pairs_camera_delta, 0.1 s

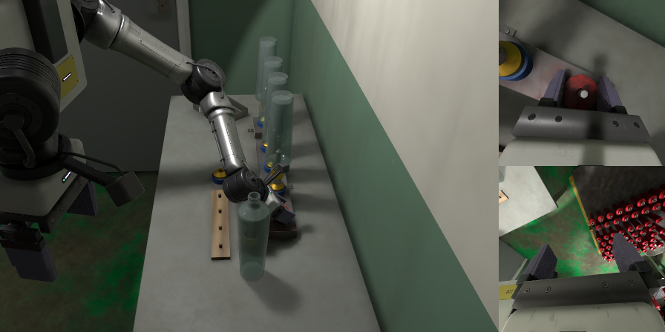R -214 78 527, -2 81 58, -15 58 -80, 94. L 95 124 1301, 67 42 61, 34 56 -76, 53. Base. Camera 915, 2 -81 -59

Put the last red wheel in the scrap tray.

R: position x=+0 y=+0 z=+0 | L: position x=+0 y=-9 z=-6 rotation rx=+0.1 ry=+0.0 rz=-0.1 grip=-10 | base forward=+0 left=+0 turn_left=+0.0
